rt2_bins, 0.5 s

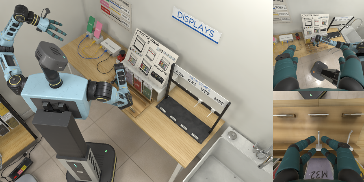R 466 -260 82, 1 -2 -100, 64 77 -1, 13, tips 19 -15 131, 19 15 131, -19 14 131, -19 -14 131. L 384 55 687, 22 -71 -67, -85 -48 23, 112, tips 19 66 131, 19 -66 131, -19 -66 131, -19 66 131. Base. Camera -601 -472 1587, 56 4 -83, 9 -100 1

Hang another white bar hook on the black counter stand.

0 128 128 126 128 128 128 224 128 128 128 128 128 128 128 128 128 128 128 128 128 128 128 128 128 128 0 128 128 128 128 128 128 128 128 128 128 128 128 128 128 128
